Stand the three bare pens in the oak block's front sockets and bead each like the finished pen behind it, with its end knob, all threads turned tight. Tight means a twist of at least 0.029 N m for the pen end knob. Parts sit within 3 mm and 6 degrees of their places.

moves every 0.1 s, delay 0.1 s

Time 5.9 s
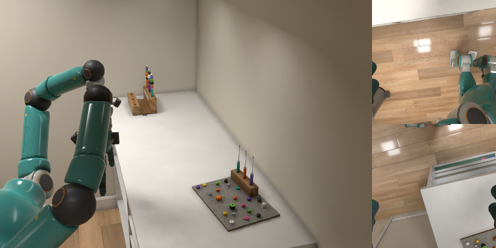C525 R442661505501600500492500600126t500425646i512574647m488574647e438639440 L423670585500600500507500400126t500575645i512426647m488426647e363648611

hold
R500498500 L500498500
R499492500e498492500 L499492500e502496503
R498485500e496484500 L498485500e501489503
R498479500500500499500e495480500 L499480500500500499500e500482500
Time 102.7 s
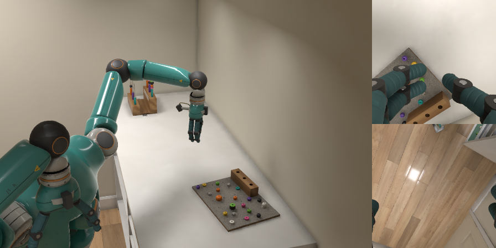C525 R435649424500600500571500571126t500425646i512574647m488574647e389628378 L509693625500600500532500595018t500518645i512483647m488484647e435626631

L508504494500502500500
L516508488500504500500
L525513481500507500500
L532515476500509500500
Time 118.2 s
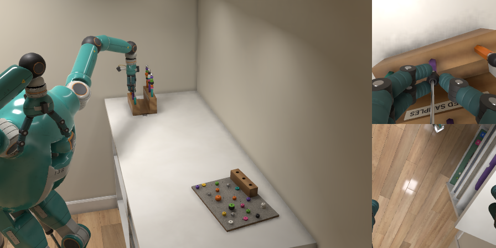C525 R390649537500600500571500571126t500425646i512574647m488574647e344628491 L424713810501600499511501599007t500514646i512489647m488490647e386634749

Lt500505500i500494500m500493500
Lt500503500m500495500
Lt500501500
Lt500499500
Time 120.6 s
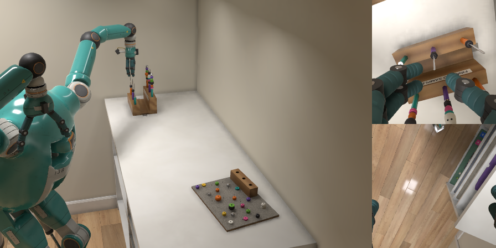C525 R390649537500600500571500571126t500425646i512574647m488574647e344628491 L424689810500600500511500599036t500527649i512474650m488474650e385628746

Li500466495m500466495
Lt500517495
Li500492497m500492497
hold
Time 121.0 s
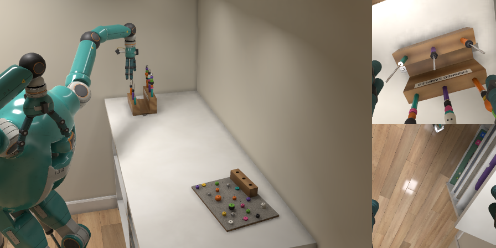C525 R390649537500600500571500571126t500425646i512574647m488574647e344628491 L424689810500600500511500599126t500573646i512429648m488428648e386628746

hold
L504496490500499500500t500496500i500503500m500503500
L510491480t500487500i500512500m500512500e491489493
L515486469499498500500m500512500e489485490
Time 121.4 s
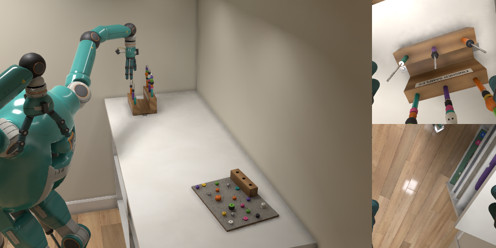C525 R390649537500600500571500571126t500425646i512574647m488574647e344628491 L425688808500600500510500599126t500574645i512427647m488427647e385626745

L518485461t500490499i500510499m500511499
L521486456499498500500t500493500i500510500m500510500
L523490452498497500500t500495500i500511500m500511500
L522497451497497500500t500495500i500512500m500512500e487497497
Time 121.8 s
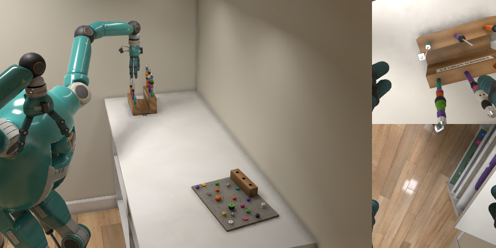C525 R390649537500600500571500571126t500425646i512574647m488574647e344628491 L433682792500600499507501600100t500559645i512442647m488442647e380618739

L522504451498497499500t500494500i500511499m500511498e483509507
L522508453498497499500t500493500i500511494m500512493e490508506
L522511453t500492500i500512488m500513487e500501501
L523513452498498500500t500491498i500513485m500512486e506498499
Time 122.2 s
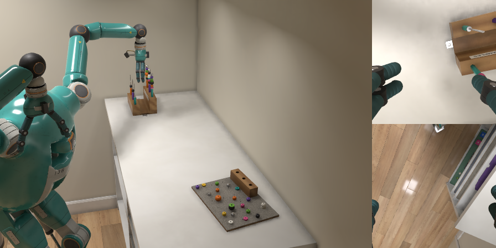C525 R390649537500600500571500571126t500425646i512574647m488574647e344628491 L443683771501600497503503600078t500553646i512456645m488457644e376619739

L523513451498497500500t500491495i500511490m500511491e510498499
L522513452498497499500t500491491i500511495m500510496
L522513453498497499500t500490488i500510499m500509499
L523513452498497500500t500489488i500506499
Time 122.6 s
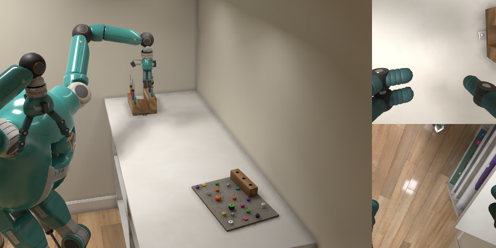C525 R390649537500600500571500571126t500425646i512574647m488574647e344628491 L453689749501600495499505600052t500541641i512472631m488472631e379618738

L523513451498498500500t500491493i500506500m500506500
L522513452498498499500t500493497i500505500e523508504
L522513453498497499500t500494500m500503500
L523513452498497500500t500495500
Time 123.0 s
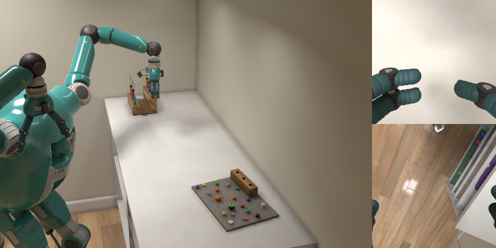C525 R390649537500600500571500571126t500425646i512574647m488574647e344628491 L462694728502600493496507600032t500529630i512480631m488480631e389619739

L522513452498497500500t500497500
L522513452498497499500t500497499i500502499m500502499
L522513452498498499500t500496500i500500499m500501500e540542510
L521514454498497500500t500498499i500501499m500501499e546564513
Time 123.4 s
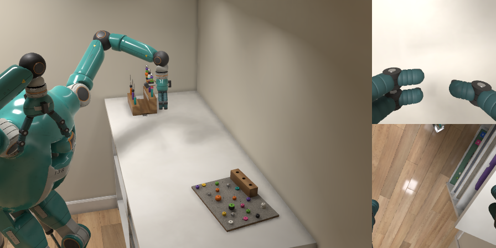C525 R390649537500600500571500571126t500425646i512574647m488574647e344628491 L472700707502600491492509599025t500524630i512482631m488481631e404627741

L521514456498497500500t500497500i500499500m500499500e551576505
L522513454498497500500e552570490
L522514451498497500500
L522514450498497500500t500499500
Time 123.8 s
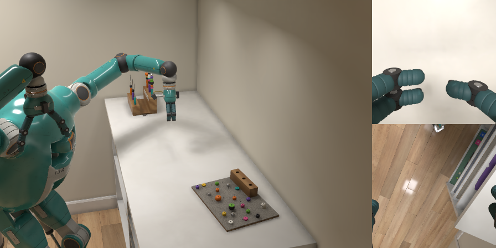C525 R390649537500600500571500571126t500425646i512574647m488574647e344628491 L482705687503599489488512599021t500521629i512482630m488482630e425657743

L522514451498498500500
L522513452499498500500
L521513452499497500500
L521514451498497500500
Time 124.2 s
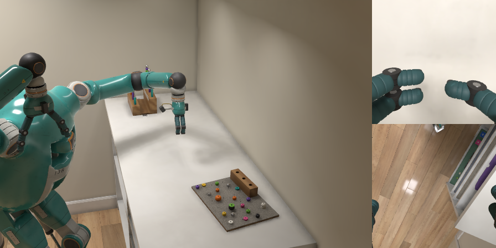C525 R390649537500600500571500571126t500425646i512574647m488574647e344628491 L492711665503599486484514598021t500520629i512482630m488481630e443673728

L521514452498498500500
L522514452499498500500
L522513452499497499500
L521513452498497499500
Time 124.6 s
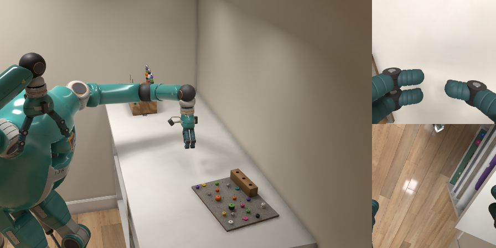C525 R390649537500600500571500571126t500425646i512574647m488574647e344628491 L502717644503599485481516597021t500520629i512482630m488481630e455679709

L521513452498498500500
L522514452498498500500
L521514453498497499500
L518518459
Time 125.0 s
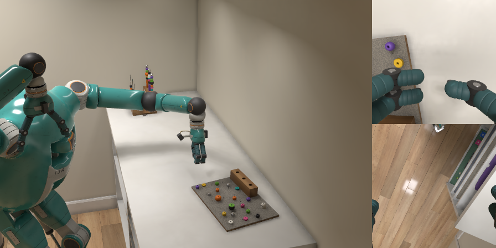C525 R390649537500600500571500571126t500425646i512574647m488574647e344628491 L512722623503598482477518596021t500520629i512482630m488481630e461681687

L515523467499498499500e499507459
L509524481e497510474
L503521492
L501512499
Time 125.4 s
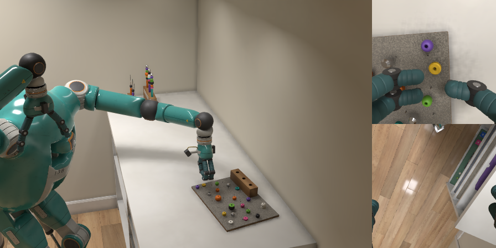C525 R390649537500600500571500571126t500425646i512574647m488574647e344628491 L518731608504598481474519595021t500520629i512482630m488481630e461683669

hold
hold
hold
hold
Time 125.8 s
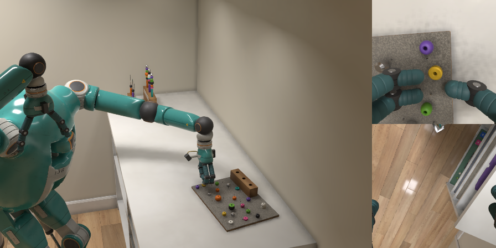C525 R390649537500600500571500571126t500425646i512574647m488574647e344628491 L519734608505598481474520595021t500520629i512482630m488481630e460684669

L500505500
L501510499
L501512499
L500510499
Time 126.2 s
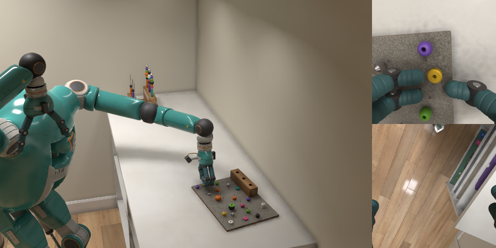C525 R390649537500600500571500571126t500425646i512574647m488574647e344628491 L519737607505598481474520595021t500520629i512482630m488481630e460685669

L500506500
L500505499
Lt500497502i500504500m500505500
hold
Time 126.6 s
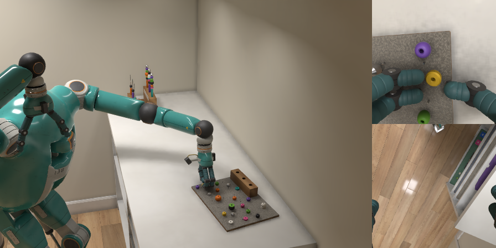C525 R390649537500600500571500571126t500425646i512574647m488574647e344628491 L519738608505598481474520595020t500519627i512482630m488481630e460686668

Li500505500m500505500
Lt500497501i500504500m500505500
Lt500497501i500504500m500505500
Lt500502501i500504500m500505500
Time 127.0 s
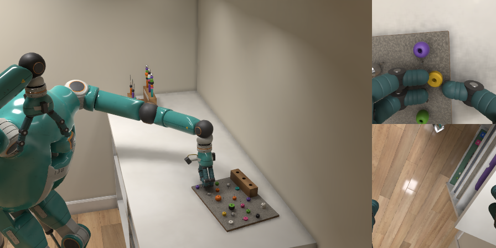C525 R390649537500600500571500571126t500425646i512574647m488574647e344628491 L519738608505598481474519595012t500516628i512487630m488488631e460686668

Li500500501m500505500
Li500499500m500505500
Lt500500502i500500501m500502500
Lt500498501i500502499m500500499
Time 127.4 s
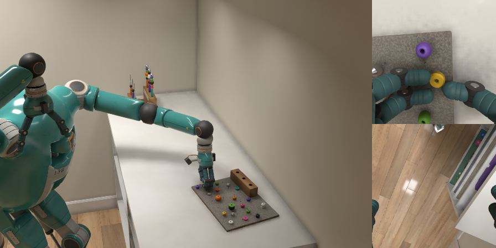C525 R390649537500600500571500571126t500425646i512574647m488574647e344628491 L519738607505598481474520595010t500517627i512488631m488493631e460686668

Lt500496501i500504499m500501499
hold
L500504499
Lt500497500i500505498
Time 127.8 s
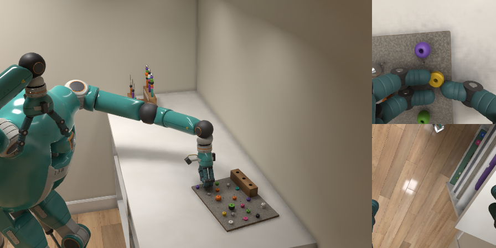C525 R390649537500600500571500571126t500425646i512574647m488574647e344628491 L519738608505598481474519595007t500516628i512488631m488494630e460686668

Lm500501500
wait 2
L500500499
L500496498
L500492499
L500488500t500496498i500505498m500501499
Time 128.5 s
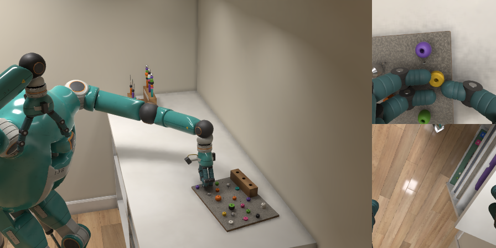C525 R390649537500600500571500571126t500425646i512574647m488574647e344628491 L519738607505598481474519595007t500516629i512489631m488495630e460686668

L500479500
L500470500
L501458500499501500500
L500450500500502501500
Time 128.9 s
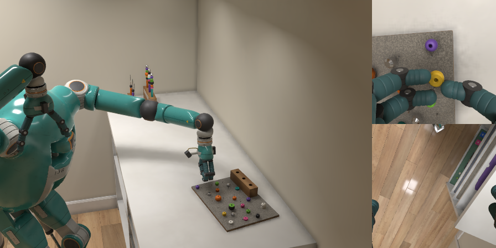C525 R390649537500600500571500571126t500425646i512574647m488574647e344628491 L519729607505598481474520595006t500516629i512489631m488496629e461681669

L500445500500502501500
L500444499500502500500
L500445500500503500500
L499445500500503500500
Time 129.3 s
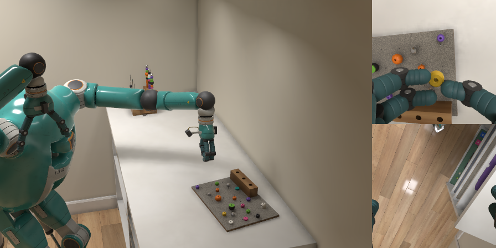C525 R390649537500600500571500571126t500425646i512574647m488574647e344628491 L519705607505598480477520595006t500516629i512489631m488496629e462668666

L498445503500503500500
L495448509501503501500
L490457523501503500500
L485469537500503499500
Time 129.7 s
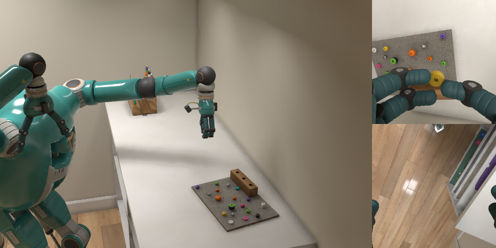C525 R390649537500600500571500571126t500425646i512574647m488574647e344628491 L518681609503598481481519596006t500516629i512489631m488496629e460653661

L481484548500503500500e503500560
L478494551500503500500e497496568
L477499551e490492568
L476500551500502501500e484489565
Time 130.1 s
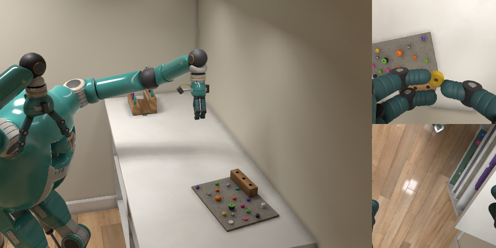C525 R390649537500600500571500571126t500425646i512574647m488574647e344628491 L510673628504598481486519597006t500516629i512489631m488496629e460651685

L476501551500503501500e477486559
L477501551500503500500e475493555
L477499551500503500500e475499548
L477500551500503501500e472498544
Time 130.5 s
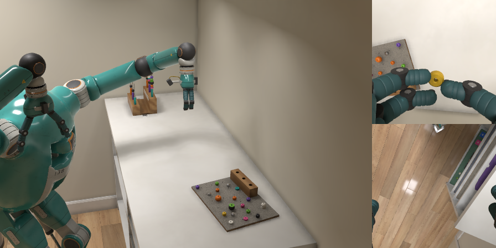C525 R390649537500600500571500571126t500425646i512574647m488574647e344628491 L499673650503598481489519598006t500516629i512489632m488496629e451647712

L477502551500502501500
L477499551500502501500
L477499551501503501500
L477501551501503500500t500495498i500505499
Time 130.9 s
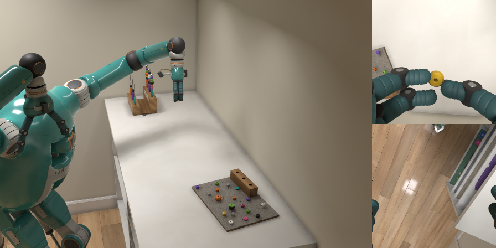C525 R390649537500600500571500571126t500425646i512574647m488574647e344628491 L488673673502598481492519598006t500516629i512489632m488496629e437646730

L478507550500503500500
L480516545500503500500
L485532534501503501500
L491544520501503501500
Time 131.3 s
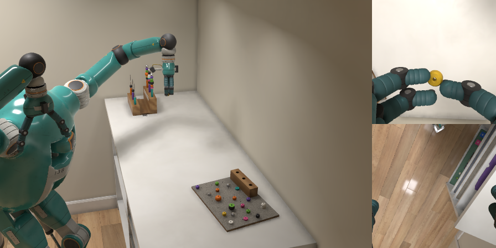C525 R390649537500600500571500571126t500425646i512574647m488574647e344628491 L478677694501598481497519598005t500515629i512488633m488496629e418643743

L497549509501503500500
L500547503
L501536500500501500500
L500524500500501500500
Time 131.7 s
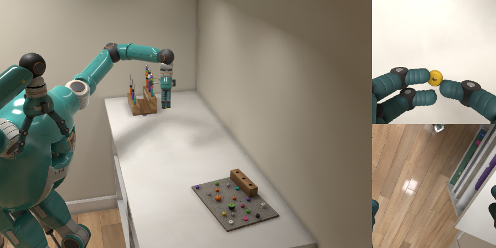C525 R390649537500600500571500571126t500425646i512574647m488574647e344628491 L476697700500598482501518598005t500514629i512488633m488496629e411642746

L500511500
L500503500
hold
hold
B498502500
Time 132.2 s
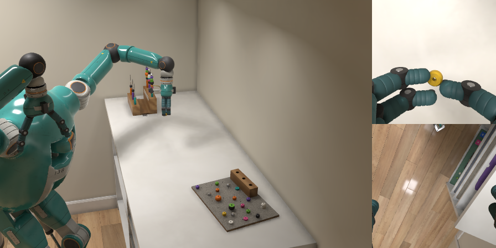C525 R390649537500600500571500571126t500425646i512574647m488574647e344628491 L476703700499598482502518598005t500514629i512488633m488496629e411642746

B494508500
B488515500
B482522500
B477528500
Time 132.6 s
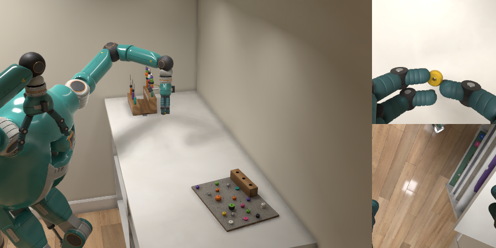C525 R388650541500600500571500571126t500425646i512574647m488574647e343628495 L474703704499598482502518598005t500514629i512488633m488496629e409642750

B475531500
B474531500
B476529500
L500500499 B480525500
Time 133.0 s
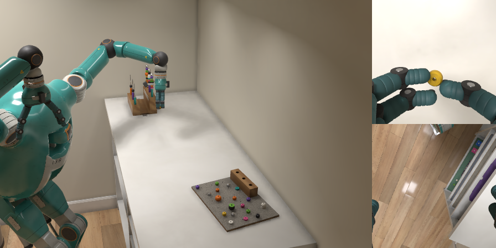C525 R382649558500600500571500571126t500425646i512574647m488574647e336628510 L467703721499598482502518598005t500514629i512488633m488496629e403642766

B485518499
B491511499
hold
hold
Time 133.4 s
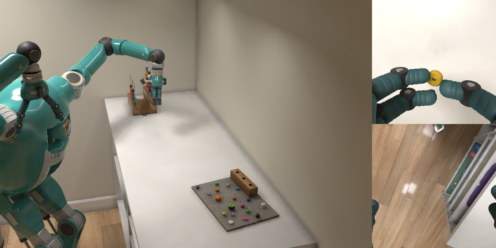C525 R378649567500600500571500571126t500425646i512574647m488574647e332628521 L463703730499598482502518598005t500514629i512488633m488496629e399642776

L497497507500501500500 B500500500
L491494519500502500500
L485490531500503500500
L481488537500505500500t500497498i500506496
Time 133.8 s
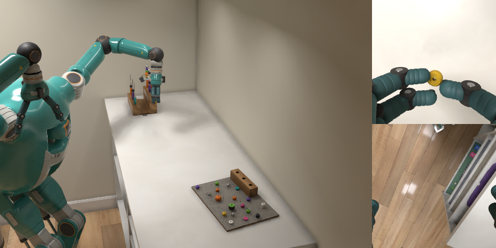C525 R378649567500600500571500571126t500425646i512574647m488574647e332628521 L461701735499598482504518598005t500514629i512488633m488496629e396641777

L480486540500505500500
L479485543501505500500
L478485544501505501500
L478486545500505501500e474496502
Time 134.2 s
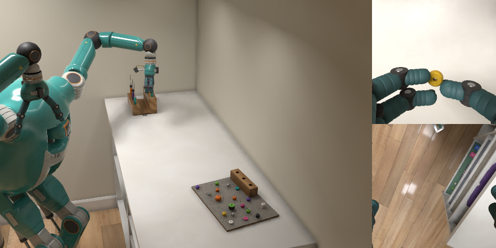C525 R378649566500600500571500571126t500425646i512574647m488574647e332628521 L452695753498598482511518598006t500515629i512488632m488496629e382635778

L479485544500506500500e476498502
L479485544500506500500e479498500
L478487545501505501500e483498499
L479489545501505501500
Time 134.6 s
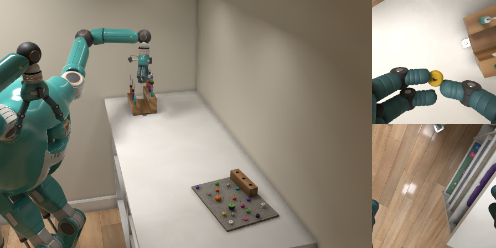C525 R378649567500600500571500571126t500425646i512574647m488574647e332628521 L442689772496598482519518596006t500515629i512488632m488496629e371633778

L482494546500505500500
L485500547500506500500
L487506548501506500500
L488511548501505500500
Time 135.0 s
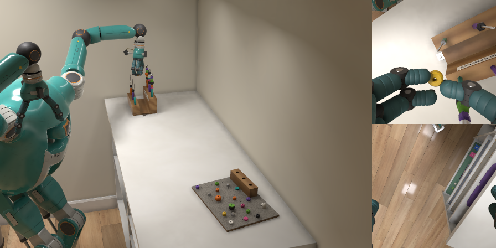C525 R378649567500600500571500571126t500425646i512574647m488574647e332628521 L435687793494598482527518595006t500515629i512488632m488496629e367633778

L485512546500505501500e507509504
L480511544500506500500
L477510538501505500500
L475508531501504500500
